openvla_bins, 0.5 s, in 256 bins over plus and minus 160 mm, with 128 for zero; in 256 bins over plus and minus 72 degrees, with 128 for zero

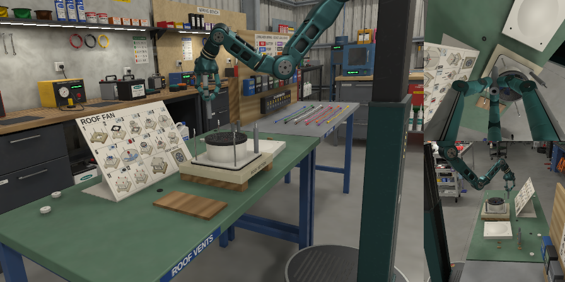R -15 -173 1244, 6 96 26, 80 11 -58, 11, tips 0 -13 151, 12 7 151, -13 7 151. Base. Camera 1233, -6 -96 -26

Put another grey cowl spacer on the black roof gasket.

95 141 43 126 106 122 0 128 128 128 128 128 128 128 128 128 128 128 128
